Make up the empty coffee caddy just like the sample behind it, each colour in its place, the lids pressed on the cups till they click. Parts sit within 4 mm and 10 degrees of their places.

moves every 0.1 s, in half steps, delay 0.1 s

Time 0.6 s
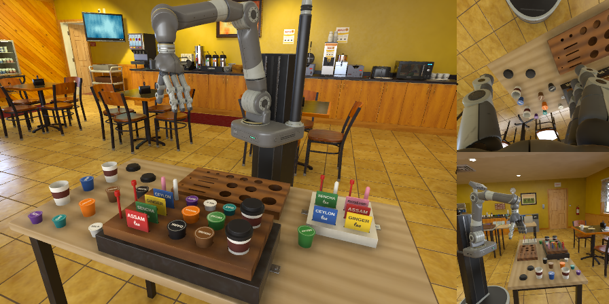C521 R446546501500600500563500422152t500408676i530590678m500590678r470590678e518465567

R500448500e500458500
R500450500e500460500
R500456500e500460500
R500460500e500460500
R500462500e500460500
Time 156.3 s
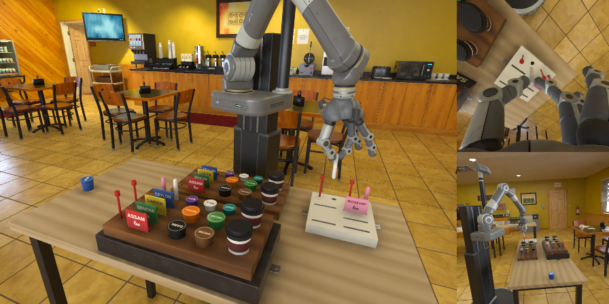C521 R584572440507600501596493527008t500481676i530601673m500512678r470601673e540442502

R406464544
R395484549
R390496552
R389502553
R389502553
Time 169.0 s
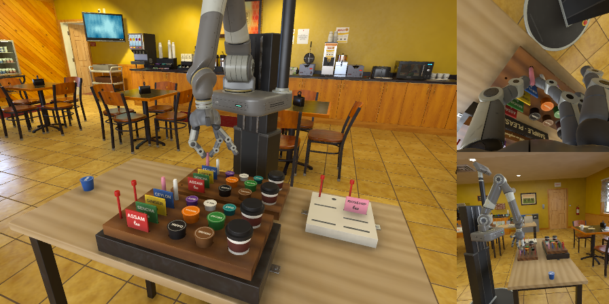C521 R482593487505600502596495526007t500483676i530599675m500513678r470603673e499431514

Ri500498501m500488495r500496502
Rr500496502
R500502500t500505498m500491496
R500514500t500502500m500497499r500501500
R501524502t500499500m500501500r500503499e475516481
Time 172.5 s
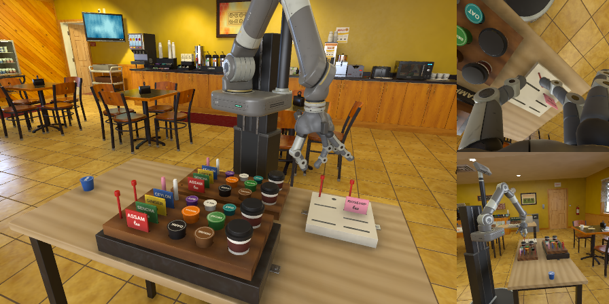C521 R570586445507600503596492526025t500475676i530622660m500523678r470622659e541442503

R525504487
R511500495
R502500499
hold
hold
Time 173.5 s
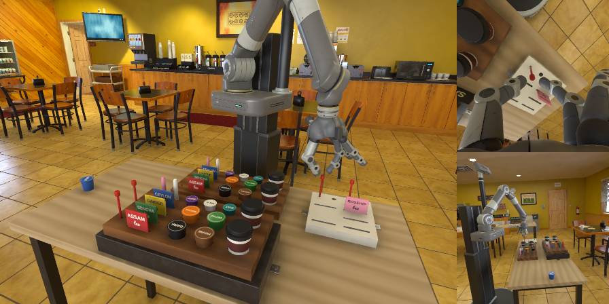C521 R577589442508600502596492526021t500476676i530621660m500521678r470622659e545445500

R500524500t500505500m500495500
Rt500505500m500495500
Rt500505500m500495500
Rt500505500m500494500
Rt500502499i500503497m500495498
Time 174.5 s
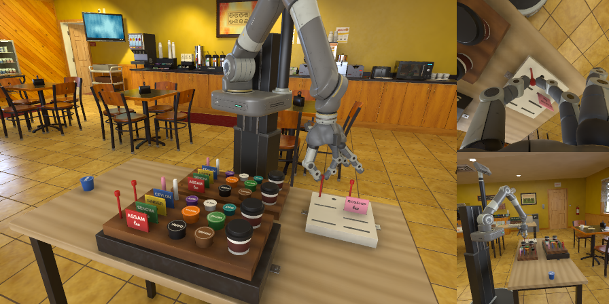C521 R577593442508600502596491526008t500483676i530612667m500514678r470615665e545448498

R500468500r500492505
R498454501i500501499r500492505
R495442503
R489434505r500494503e487466538
R470434509
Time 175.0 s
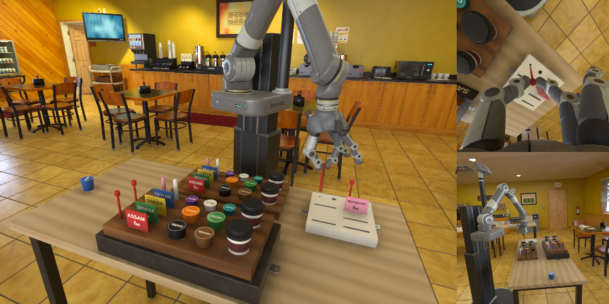C521 R576581442509600502596491526008t500483676i530608671m500515679r470605671e542442503

R447440515
R416456522r500498501
R396470529
R385484534
R380494535501498502500
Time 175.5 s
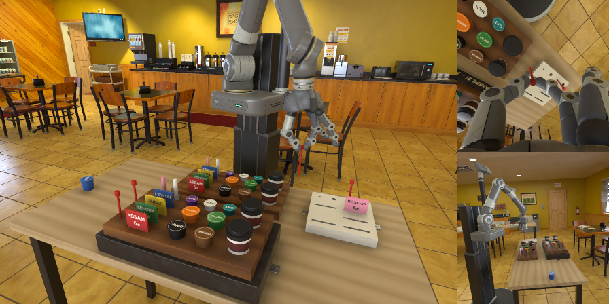C521 R556569448509600501596491526008t500483676i530606671m500515679r470601673e531432514

R379500533
R379500533e463486528
R379500536e467488526
R379500536e464490522
R378500534e465492517
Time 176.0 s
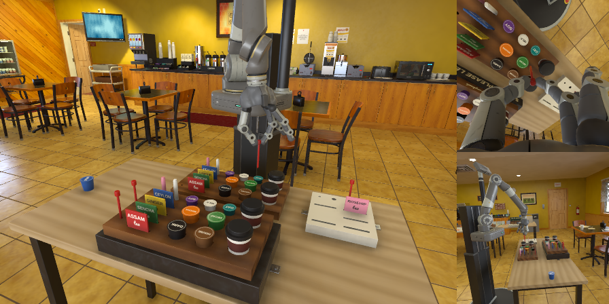C521 R523568458509600502596491527008t500483676i530606671m500515679r470601673e519427523

R378500534
R380500535
R380500535
R380502535
R384506532
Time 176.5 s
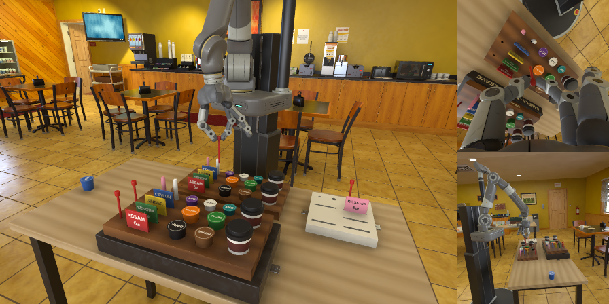C521 R490568467509600502596491527008t500483676i530606671m500515679r470601673e509425526

R397520528
R417538524
R443552516e472522453
R462558509e470524453
R482550505e467520467
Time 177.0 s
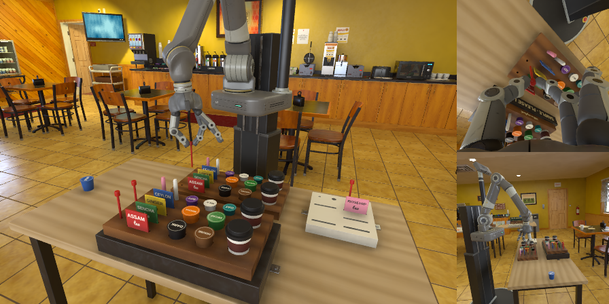C521 R466579474509600502596491527008t500483676i530606671m500515679r470601673e498430517

R494540502e469516480
R500526500e479510490
R501514502e487506495
R500506500e494502499
hold
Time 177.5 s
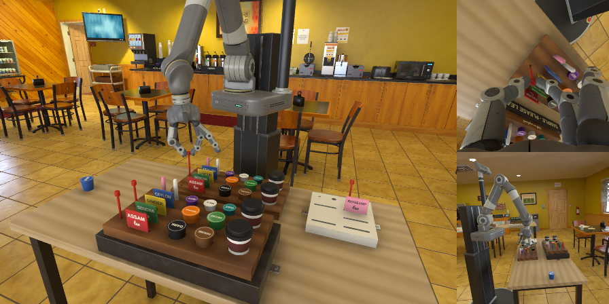C521 R465586474508600502596491527008t500483676i530606671m500515679r470601673e492433514

R500500500
hold
Rt500507498m500489496
R500504500t500508497i500503498m500487495r500497501
R502508499m500486495r500496502
R502514499i500502498r500496502e484506494
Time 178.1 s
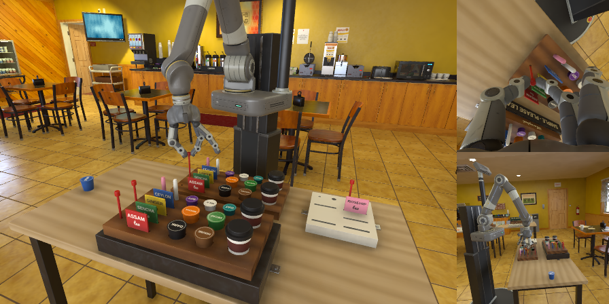C521 R465587474508600502596492527007t500483676i530606672m500514678r470599674e492433513

R500516500r500497502e479508495
R500510500
hold
R501500502
hold
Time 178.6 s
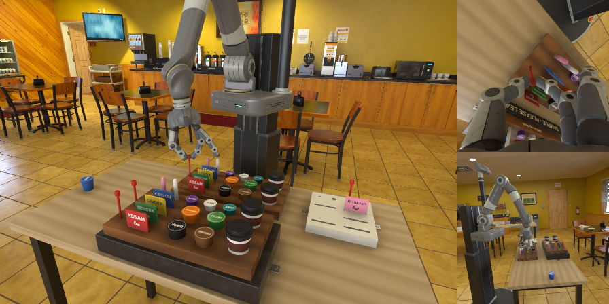C521 R466589474508600502596492527007t500483676i530602674m500514679r470595676e489434512

hold
hold
hold
hold
hold
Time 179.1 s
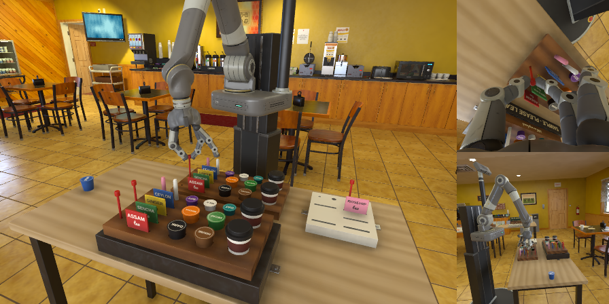C521 R466589474508600502596492527007t500483676i530602674m500514679r470595676e489434512

hold
hold
hold
hold
hold
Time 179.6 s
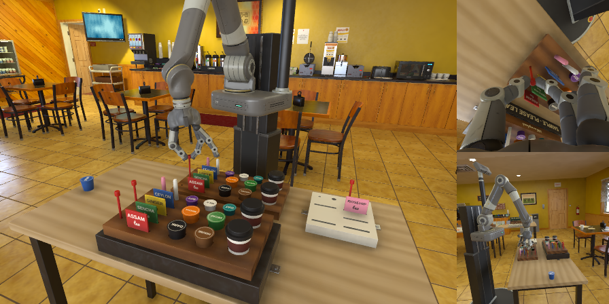C521 R466589474508600502596492527007t500483676i530602674m500514679r470595676e489434512

hold
hold
hold
R500514500502500499500t500506498i500505497m500490496r500499500
R499526498t500502499i500502499m500497499r500499500
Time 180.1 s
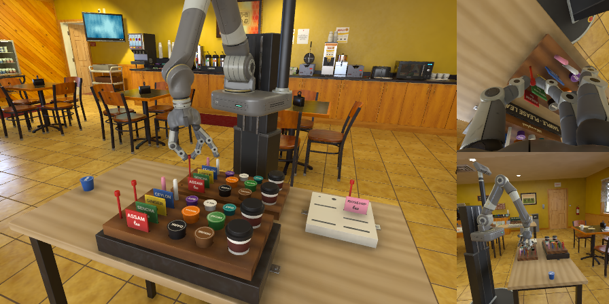C521 R466589474508600502596491527007t500483676i530602674m500514679r470595676e489434512

R499522498t500499500i500500501m500501500r500501500e477512492
Rt500498500i500499501m500502500r500501500e481504504
R501500502t500497500m500503500
Rt500496500m500504500
Rt500495500i500509494m500505500r500514492
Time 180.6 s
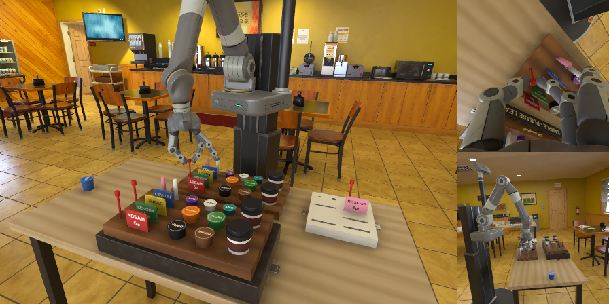C521 R466593474509600503596491527013t500481676i530602674m500517679r470596676e485437510

Ri500512492m500503499r500517490
Ri500517488r500516490
R500494500t500497499i500512491m500503499r500516489
R500484500i500507494m500503500r500513490
R501472502i500505496
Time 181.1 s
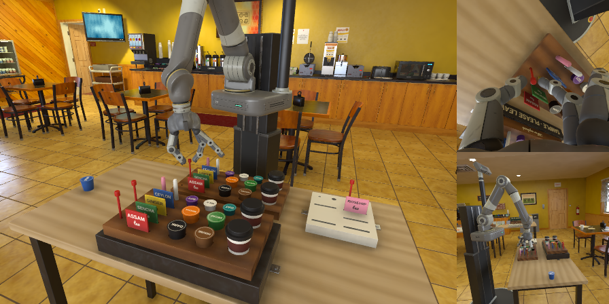C521 R466592474509600503596491527023t500476676i530615665m500522678r470618663e485436511

R501460502t500499500i500506495r500503497
R508462497
R523478491i500505496r500503497
R547494484i500505496
R574500477i500505496
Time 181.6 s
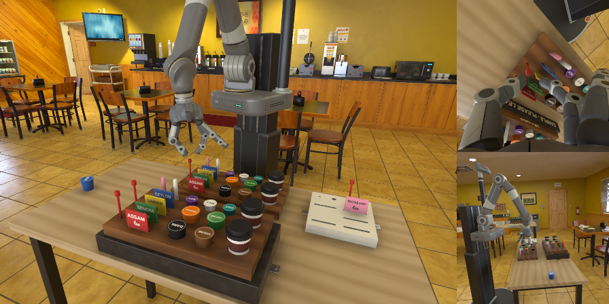C521 R469584473509600502596491527025t500475676i530619662m500523678r470619662e490432516

R597500471i500504496r500503497
R611500467r500506495
R619500464i500503497e553500485
R623498463i500505496r500505496e557502484
R623498463r500503497e553504485
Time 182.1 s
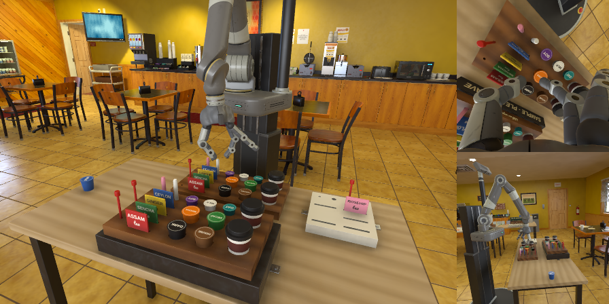C521 R498585464508600503596491527025t500475676i530621660m500523678r470623659e502431513

R621500464i500503497e549506483
R621500464e550510480
R621500464e551512479
R621500464e551514479
R620500462e553518478
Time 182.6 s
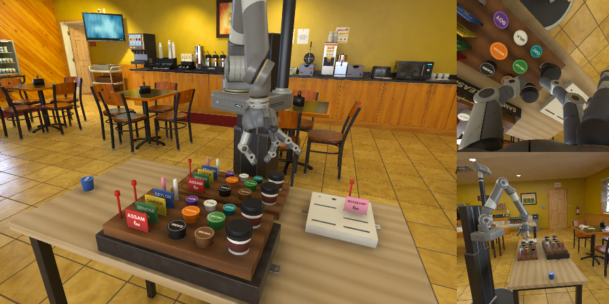C521 R532584454508600503596491526025t500475676i530625657m500523678r470624657e517434508

R620500462e556520478
R621500464
R621498464
R620498462
R619502464
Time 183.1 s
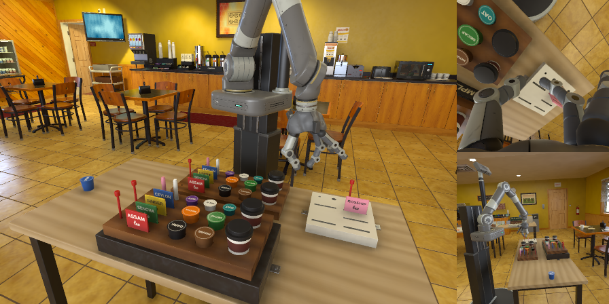C521 R565584444508600503596491527025t500475676i530625657m500523678r470625657e533440502

R617504465e562538481
R608506469
R589510474
R565510481
R540506487
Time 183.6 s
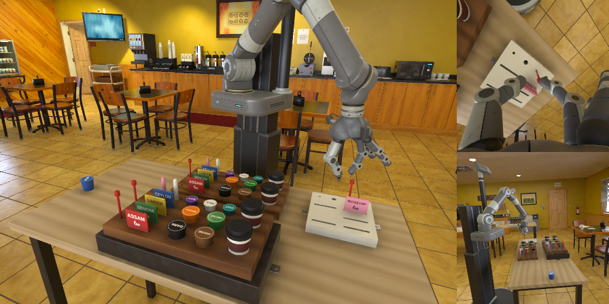C521 R594586435508600503596491527025t500475676i530625657m500523678r470625657e549450496

R521502492
hold
R500500500
hold
hold
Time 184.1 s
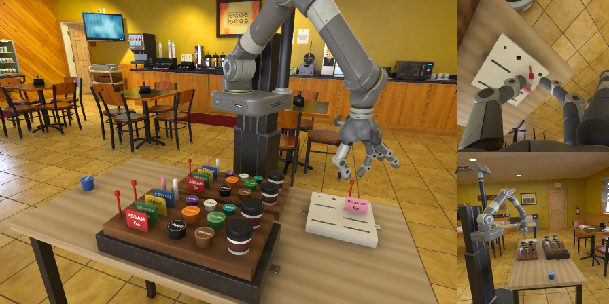C521 R598587434508600503596491527025t500475676i530625657m500523678r470625657e552453495

hold
R498514501498500501500t500503500m500497500
R498528501t500505500m500495500
R498530501m500495500
R499522498t500505500m500495500
R498512501t500504500m500495500
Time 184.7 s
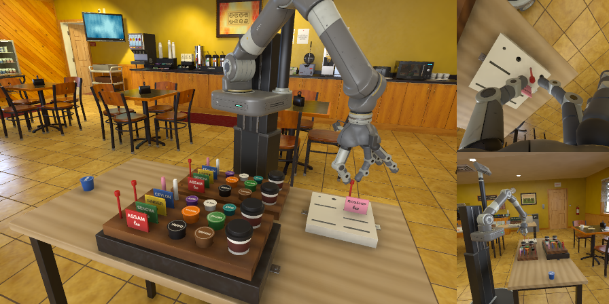C521 R598592434508600502596492527018t500478676i530625657m500519678r470625657e553455493

Rt500504500m500495500
Rt500504500m500495500
Rt500501500m500498499
Rt500503499i500497503m500494498r500497503
Rt500504498i500493506m500492496r500493506
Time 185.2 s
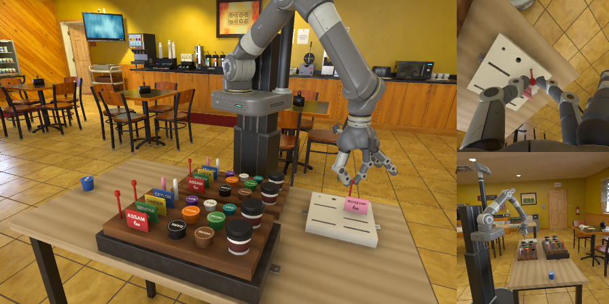C521 R598593434508600502596492527010t500482676i530625657m500515678r470625657e553456493

R500498500t500505498i500493506m500492497r500493506
R499488498t500505498i500492506r500492506
R499474498i500492506r500492506
R498450501i500492506r500492506
R497432502i500492505r500492505
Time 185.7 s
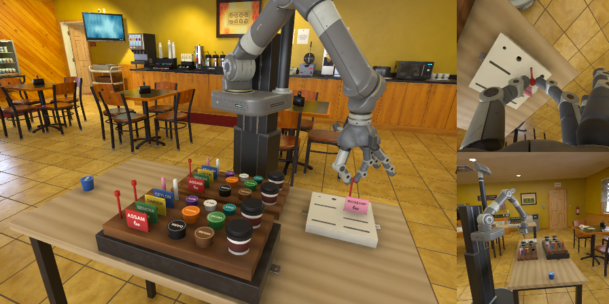C521 R598590434508600502596492527008t500482676i530615665m500514678r470615665e552455494

R483426504i500493505r500493504e481458535
R462432509
R436452513i500495503r500494503
R409474517i500499500r500494503
R391492518
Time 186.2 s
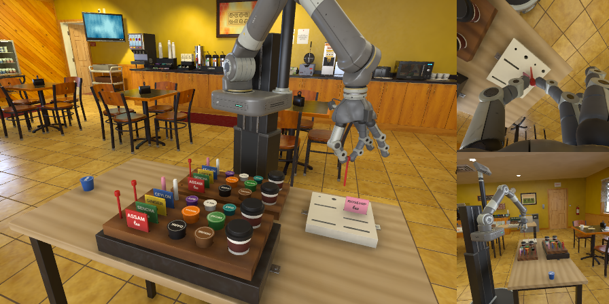C521 R589573436508600502596492527008t500482676i530606672m500514678r470605671e545444502

R381498522i500498501
R376500525
R373500525e451474524
R375500524501502502500
R377500523
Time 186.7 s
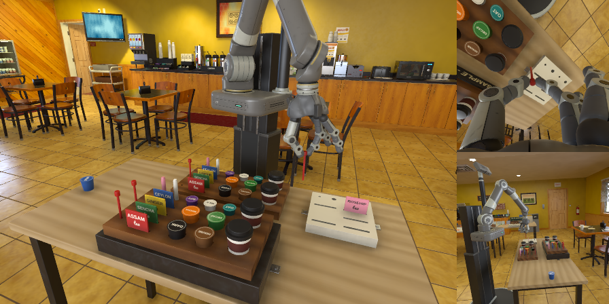C521 R557572442509600502596491527008t500482676i530602673m500514678r470600673e529435508

R375500524
R375500524
R375500524
R375500524
R375500524e465494512
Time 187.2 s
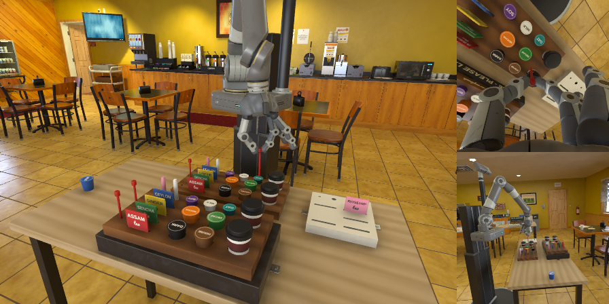C521 R523572448509600502596491526008t500482676i530602673m500514678r470600673e515430514

R377500523e467496508
R378500524e463498506
R376500525e461502503
R378500524e461504500
R381502522
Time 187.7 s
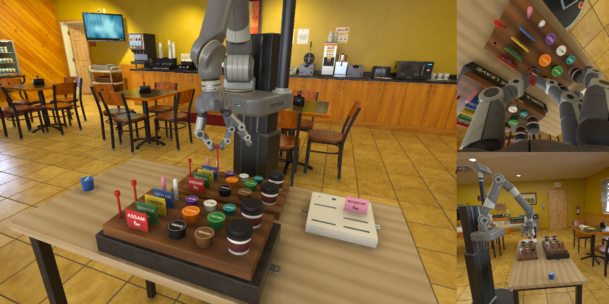C521 R489572455509600502596491526008t500482676i530602673m500514678r470600673e504430516

R396508519
R412516517
R438534512
R460548506
R481548504
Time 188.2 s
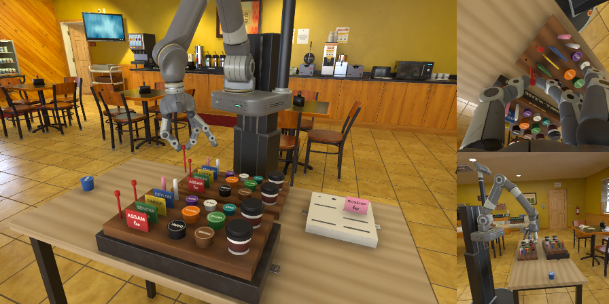C521 R462576460509600502596491526008t500482676i530602673m500514678r470600673e493433513

R494538502
R500526500
R502516499
hold
R500502500
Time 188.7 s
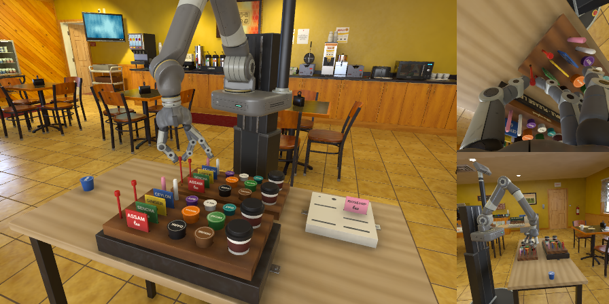C521 R460586460508600502596492526008t500482676i530602673m500514678r470600673e489438507

hold
R500500500
Rt500506498i500499500m500491497
R503504500502500503500t500508497i500497501m500489496r500498501
R504508499505500507500i500496502r500496502
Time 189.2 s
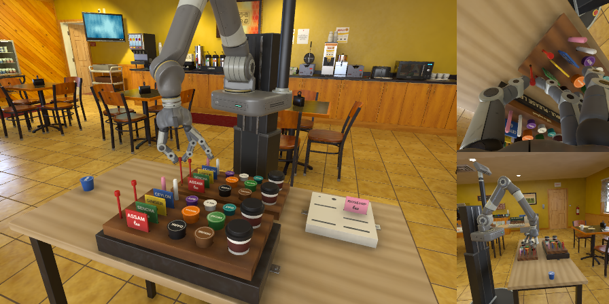C521 R460586460507600503596492526008t500483676i530600674m500514678r470600674e489438506

R502514499i500495502r500496502
R500518500r500496502
Ri500497501
hold
hold
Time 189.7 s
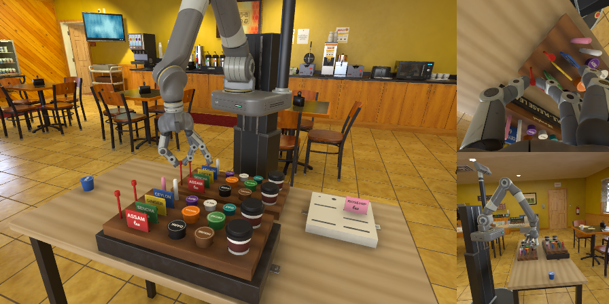C521 R460589460505600504596494526008t500483675i530595676m500514678r470595676e489439504

R500500500
R500504500t500506498m500491497e505502494
R500514500t500502499m500497499
R502524499t500499500m500501500
R500520500t500498500m500502500
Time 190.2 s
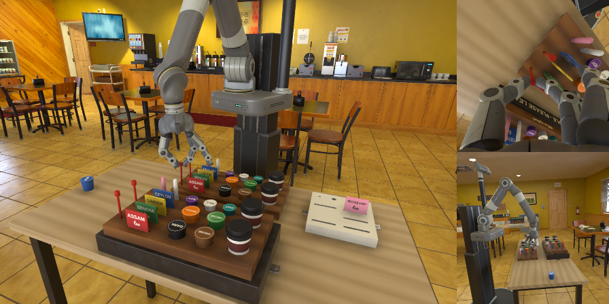C521 R460591460505600504596494526009t500483676i530595676m500515678r470595676e490440503

R498510501t500496500m500503500
Rt500495500m500504500
Rt500496500i500502499m500504500r500502499
Rt500498500i500514492r500515492
Ri500520489r500520489
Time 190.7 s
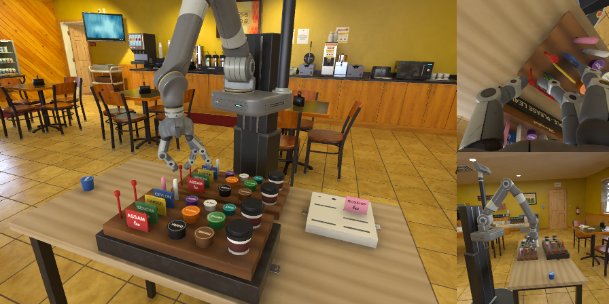C521 R460593460505600504596494526019t500477676i530596675m500519678r470596676e489442501

R501498502t500497500i500518489m500504500r500520488
R500494500t500495500i500513491m500505500r500515489
R500488500i500511492m500505500r500510492
R500476500
R500466503i500505496r500505496
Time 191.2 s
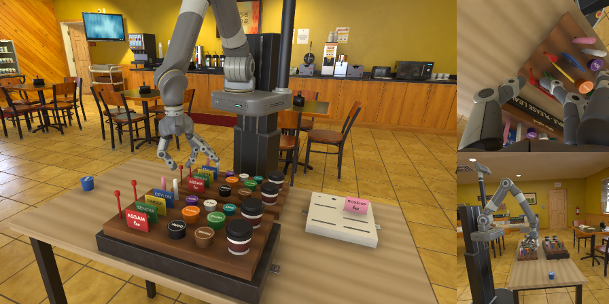C521 R460592460505600504596494526028t500473676i530622660m500525678r470621660e489441502

R491454516
R480444534
R466440560
R456440580
R448440593e512466572
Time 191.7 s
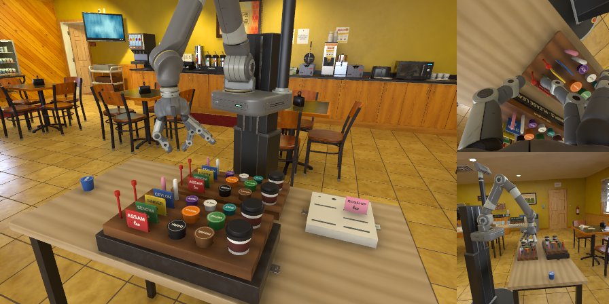C521 R455577470505600504596494526030t500472676i530624658m500526678r470623658e491433514

R444442598
R451450588
R460462569
R473476546
R484486526
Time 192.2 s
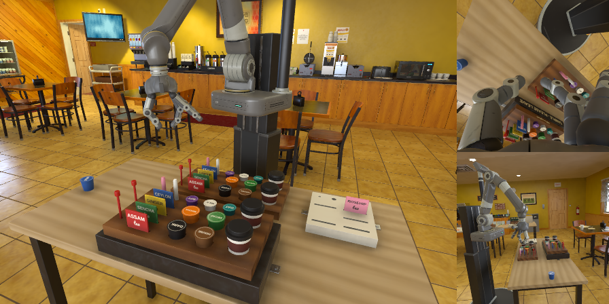C521 R442564492505600503596494526030t500472676i530624657m500526678r470623658e494425532

R492492513
hold
hold
hold
hold
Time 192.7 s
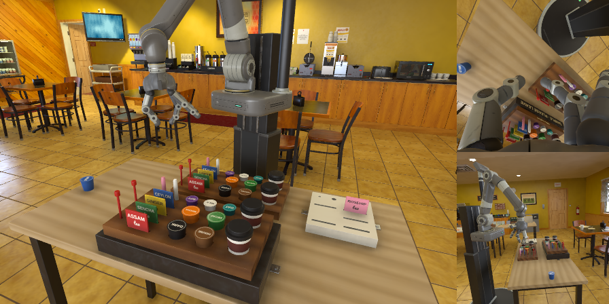C521 R441563495505600504596494526030t500472676i530624657m500526678r470623658e494425534

hold
hold
hold
hold
hold
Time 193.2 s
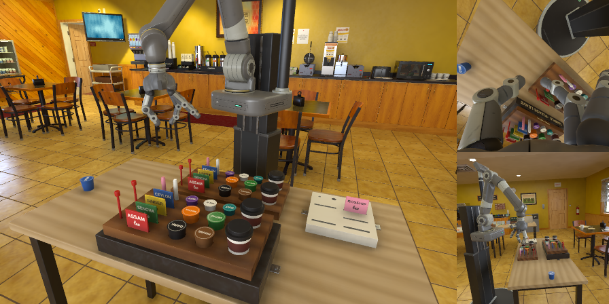C521 R441563495505600504596494526030t500472676i530624657m500526678r470623658e494425534

hold
hold
hold
hold
hold
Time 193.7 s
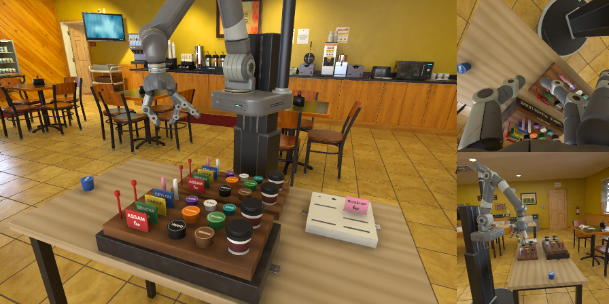C521 R441563495505600504596494526030t500472676i530624657m500526678r470623658e494425534

done
